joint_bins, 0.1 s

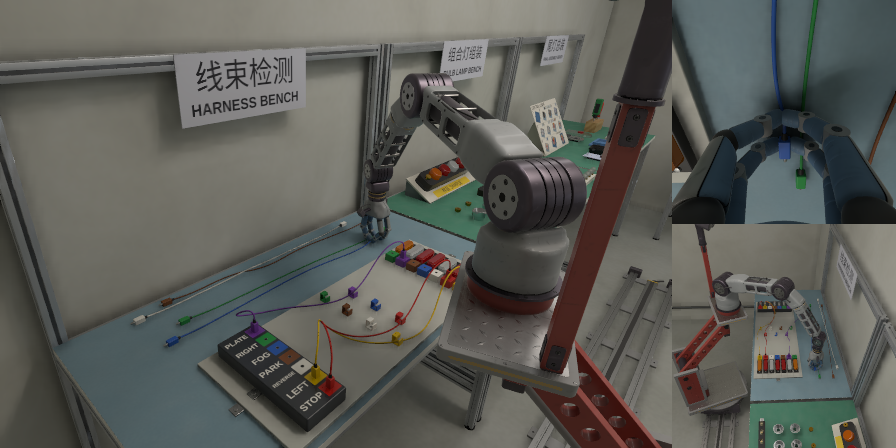R joints 50 72 72 -3 36 -27, 601 -524 812, -2 -3 -100, 93 -36 -1, 0, tips 19 -6 144, 18 3 143, -18 12 145, -18 -11 145. Torso joints 566. Base. Camera 236 792 1527, 33 -84 -44, -93 -38 3

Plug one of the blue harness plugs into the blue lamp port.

128 128 128 128 128 128 0 128 112 137 128 150 142 128 150 142 128 106 142 128 128 128 128
